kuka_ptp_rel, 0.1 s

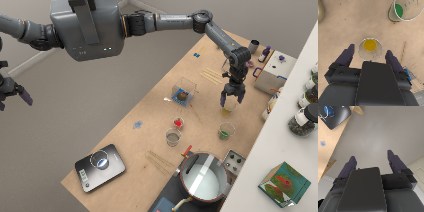R joints -18 143 36 105 -80 49 136, 430 -317 377, 0 0 -100, 0 -100 0, 94. L joints 117 78 -124 68 -70 10 80, 472 676 112, 26 0 -97, -1 -100 -1, 94. Torso joints 482. Base. Camera 998 121 1032, -54 14 -83, 24 97 1

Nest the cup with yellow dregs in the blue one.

R: PTP_REL {A1 0.01, A2 -0.04, A3 0.02, A4 0.09, A5 0.01, A6 -0.01, A7 0.07}
L: PTP_REL {A1 -1.28, A2 0.08, A3 -0.12, A4 0.11, A5 1.38, A6 0.14, A7 0.25}
L: GRIP(91.0)
